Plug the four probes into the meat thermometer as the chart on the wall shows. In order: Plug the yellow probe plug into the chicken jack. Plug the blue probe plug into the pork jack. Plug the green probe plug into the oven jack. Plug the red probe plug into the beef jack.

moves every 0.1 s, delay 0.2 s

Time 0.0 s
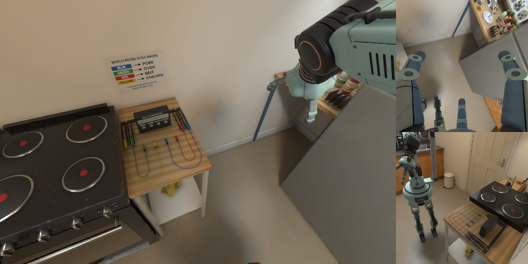C547 R570565349538573557588492453142t500418647i571541647m429541647e548506228

hold
B500501500
B499503500
B498507500
B497510500
B496513500
B495516500
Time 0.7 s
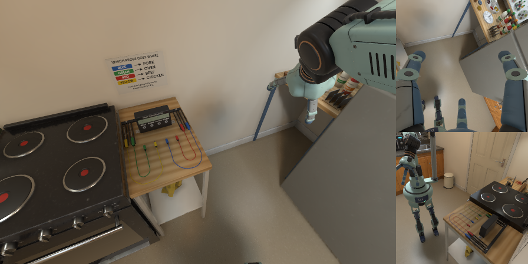C547 R570566349537574557588492453142t500418647i571541647m429541647e548506228

B495519500
B494522500
B493525500
B492527500
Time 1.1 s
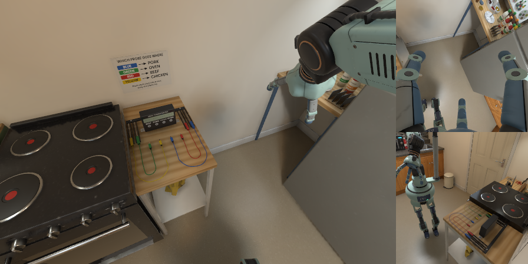C547 R570565349537573557588492453142t500418647i571541647m429541647e548506228

B492529500
B491532500
B491533500
B490534500
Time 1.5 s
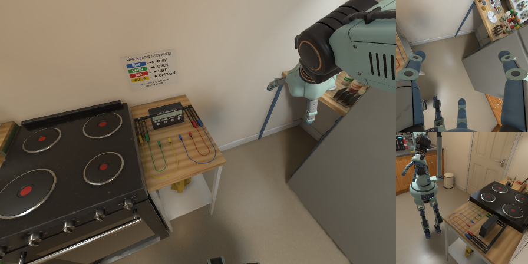C547 R570565349537573557588492453142t500418647i571541647m429541647e548506228

B490536500
B490537500
B489538500
B489538500
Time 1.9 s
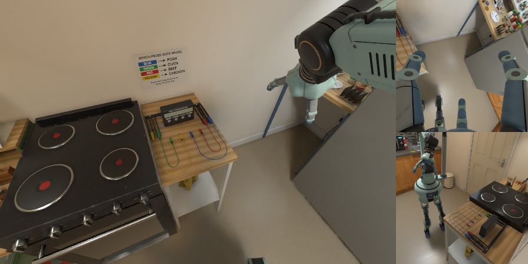C547 R570565349537573557588492453142t500418647i571541647m429541647e548506228

B489539500
B489538500
B489538500
B490537500
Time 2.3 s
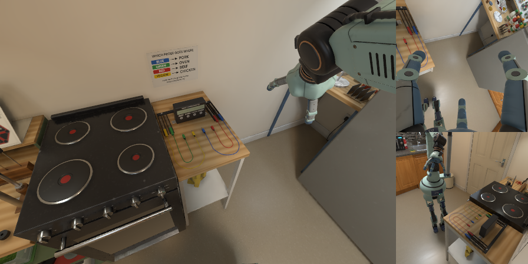C547 R570565349538573557588492453142t500418647i571541647m429541647e548506228

B490537500
B490535500
B490533500
B491533500
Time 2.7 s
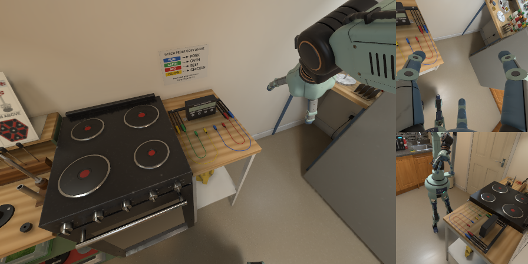C547 R570565349538573557588492453142t500418647i571541647m429541647e548506228

B492530500
B492528499
B492526499
B493523500
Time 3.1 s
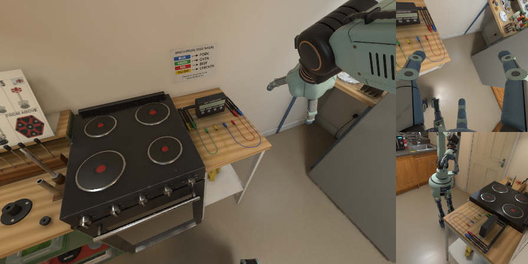C547 R570565349538573557588492453142t500418647i571541647m429541647e549506228

B494520501
B495517500
B496514500
B497511500
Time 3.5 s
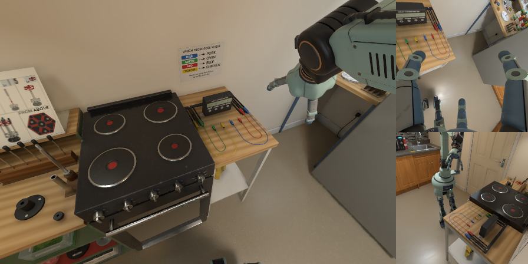C547 R570565349538573557588492453142t500418647i571541647m429541647e549506228

B498508500
B499505500
hold
hold
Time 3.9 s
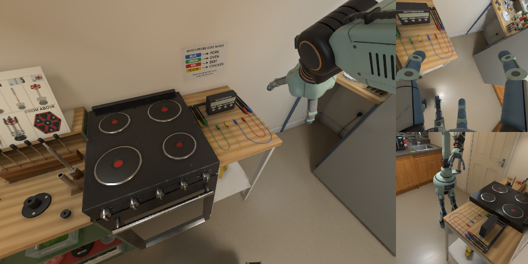C547 R570565349538573557588492453142t500418647i571541647m429541647e548506228

hold
hold
hold
R494508503498499504500t500508500i493496500m507496500
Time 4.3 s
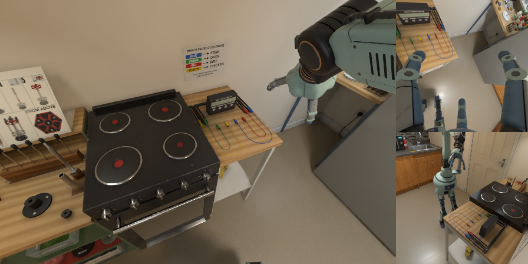C547 R570565349538573557588492453142t500418647i571541647m429541647e548506228

R488518506496499508500t500512500i490494500m510494500
R484525510495498511500t500511500i490494500m510494500
R481529512495498513500t500509499i491495499m509495499
R478531514495498515500t500506500i491495500m509495500
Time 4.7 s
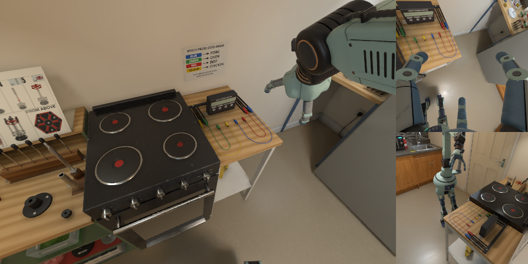C547 R567569351533577555588495453133t500425647i565537647m435537647e548506231

R476532515495498517500t500505500i490495500m510495500
R477531516496499518500t500505500i490494500m510494500
R478529518497500518500t500507500i490494500m510494500
R479527520499501518500t500508500i490494500m510494500
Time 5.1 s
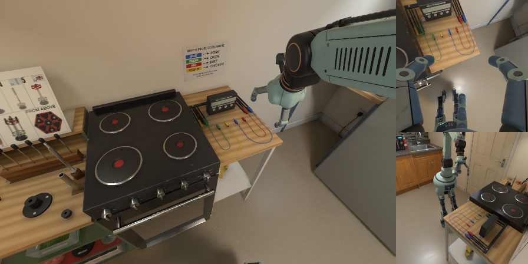C547 R557583356513586549589512456110t500435647i554531647m446531647e548506242

R480525521500502518500t500508500i490494500m510494500
R483524523500503518500t500508500i490494500m510494500
R486524525501505518500t500508500i490494500m510494500
R490523528503506517500t500509500i489494500m511494500
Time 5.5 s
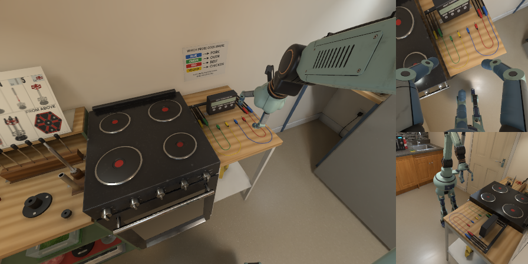C547 R547595365491588546582533453086t500443647i542524647m458524647e548508255

R494522528503507516500t500511500i489494500m511494500
R500523528503510515500t500512500i489494500m511494500
R504523529504511514500t500512500i489494500m511494500
R509524529504512513500t500512500i494496500m506496500
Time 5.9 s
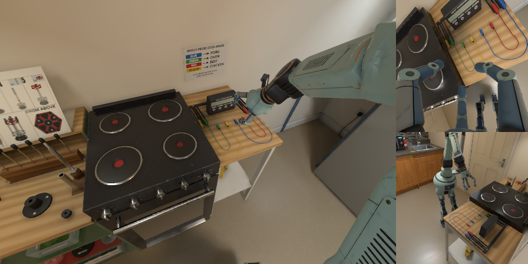C547 R542605377473582550566553447060t500454647i530517647m470517647e550512270

R514525527504514511500t500513500i495497500m505497500
R517525524504514509500t500513500i496498500m504498500
R518523520503513507500t500503499i494497498m506497498
R516519515502511505500t500511495i483490492m517490492
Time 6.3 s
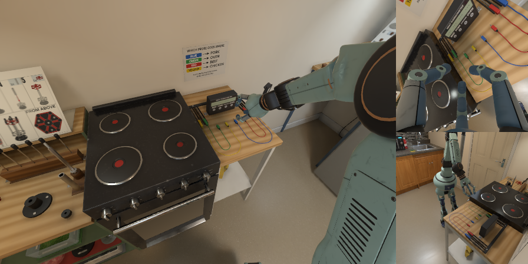C547 R545616389468574559544567440036t500469647i521512647m479512647e553518283

R512514511501508504500t500504499i495497498m505497498
R506507506501504502500t500511497i490494495m510494495
Rt500498503i509505504m491505504
Rt500498502
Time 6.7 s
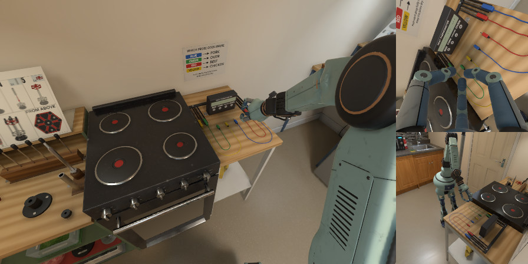C547 R552624397472570566528571436010t500481644i509505643m491505643e556524291

R500500500
R500502501t500497501i506503502m494503502
R497509507
R492518515i502501500m498501500
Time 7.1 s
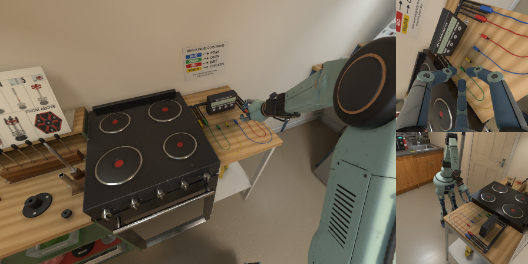C547 R553625397473569566527572436022t500480646i516509646m484509646e556524291

R489528522
R487533526
R486537529
R485538530501499500500
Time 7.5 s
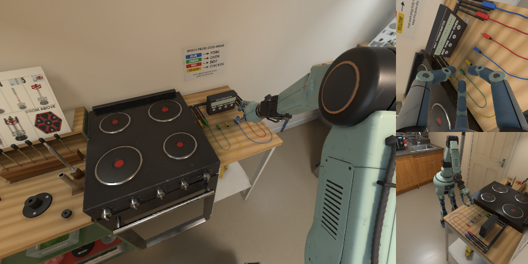C547 R550632403473570566527572436027t500478647i519511647m481511647e556530298

R487535528
R489530524
R492522518
R494516513
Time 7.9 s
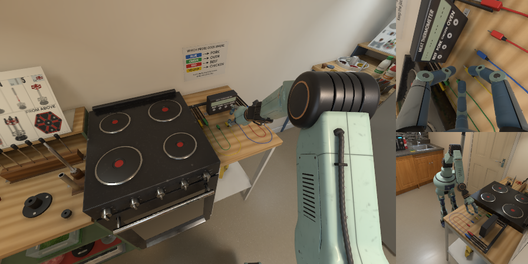C547 R544649416472570566528572436028t500478647i519511646m481511646e554545312

R496508507500500500500
hold
hold
hold
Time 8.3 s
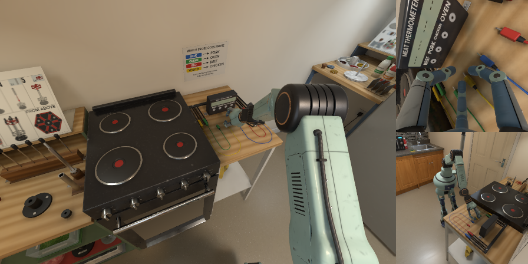C547 R541656421472570566528572436028t500478647i519511646m481511646e553553317

R499502495500501500500
R497504491500502500500
R496504490500502500500
R497505491500502500500
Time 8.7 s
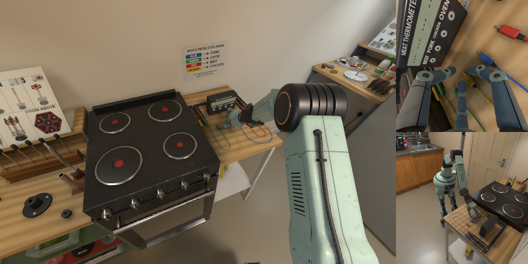C547 R540657420472570566527572436028t500478647i519511646m481511646e553553317

R498508495
R499510498
R500510500
R500508500t500506500i496498500m504498500
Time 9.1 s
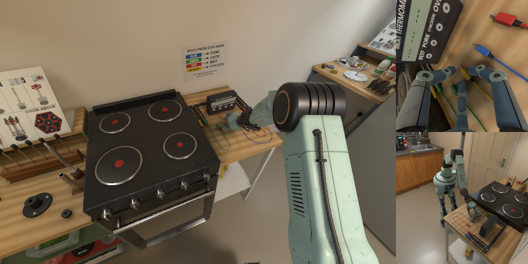C547 R539660417474570567526572435028t500478647i519511646m481511646e551552316

R500507500
R500507500t500506500
R500507500t500506500i496501501m504501501
R500507500t500506500i496502501m504502501
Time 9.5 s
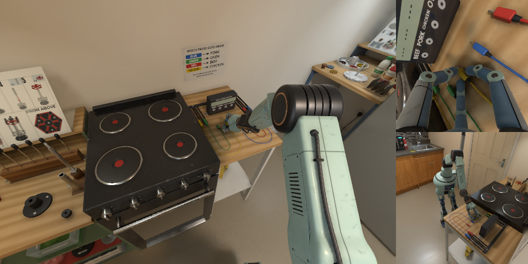C547 R539662417474569567526572435018t500483647i516506646m484506646e552553318

Rt500506499i496502501m504503501
Rt500502499i495503501m505503501
R500500501t500500499i499505501m505503501
R501494502t500502499i499504501m501505501
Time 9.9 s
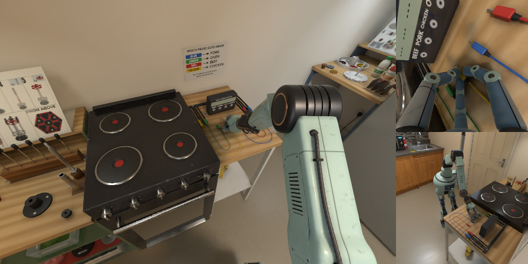C547 R539663417474569567526572436010t500488647i513503646m487503645e552554318

R503486506t500506498i494501498m505501498
R506479511501500500500t500509496i488495494m510496494
R511481520504500502500t500510495i485493492m514493492
R514487529506500503500
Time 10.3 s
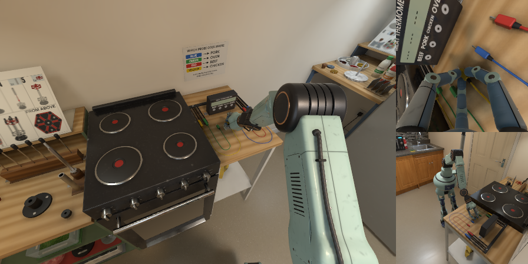C547 R540658419474569567526572435008t500491646i513506647m488506647e552552317

R513494530506500502500
R509498525505500502500
R503500519
R498502513t500504498
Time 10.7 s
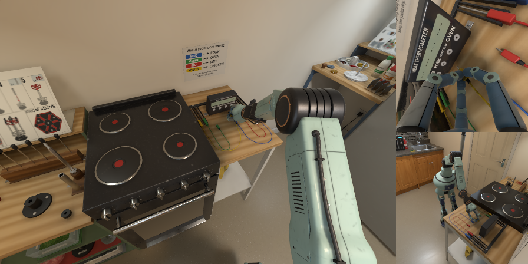C547 R545653430472563572523577441003t500495644i512505646m489504646e555556319

hold
R499501502
Rm514496493
R500500500
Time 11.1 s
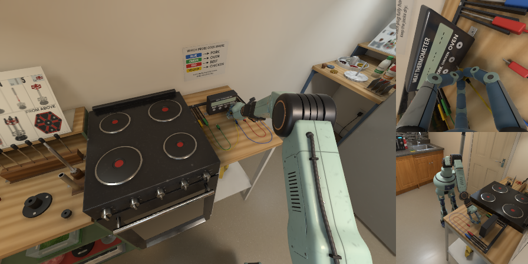C547 R545654435471562573523578442003t500495644i511504646m488504646e556561321

hold
R499500504501500500500
R498499508502500500500i486496493
R497499509
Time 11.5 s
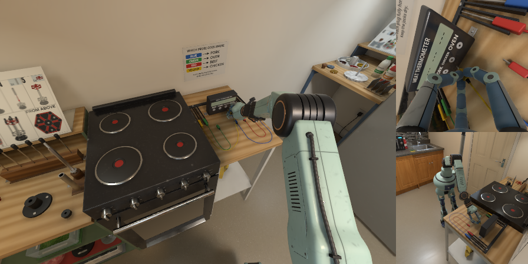C547 R545654435471562573523579443003t500495644i512504646m489504646e556561321

R497499508501500501500i486496492m514496492
R497500507
R498500506
R498500506501500500500
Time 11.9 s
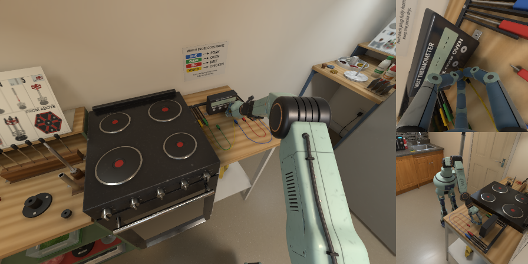C547 R544654439471560574522580444003t500495644i511505646m489504646e555564322

R498500505
R498500504
R498499503
R499500503
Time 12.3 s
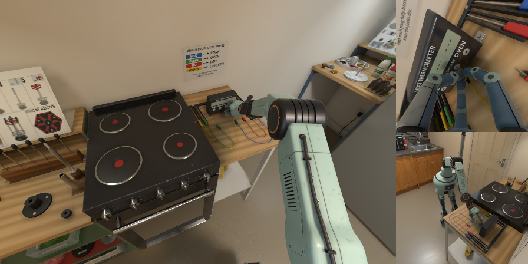C547 R543654441471560575522580445003t500495644i511505646m489505646e555566323

hold
Rm514496493
Ri485496493
Rt500505497i482494490m517494490
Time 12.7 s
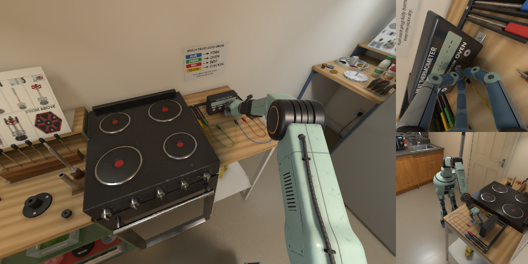C547 R543654442471560575522580445003t500495644i511505646m489505645e555567324

R498501503t500512493i474489483m525489483
R497501504t500514491i472487479m528488479
R498500504i472487479
R498501503t500509494i478490485m522490485
R499501501t500503498i492497496m508497496
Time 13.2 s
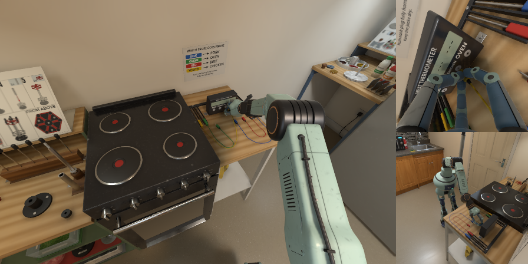C547 R543653442471559575522580445001t500497643i511505645m489505645e554568324

R500501500t500498500i501501500m499501500
R500501499t500496500i503502500m497502500
Rt500495500i504502500m496502500
R501500496t500489502i505504500m495504500
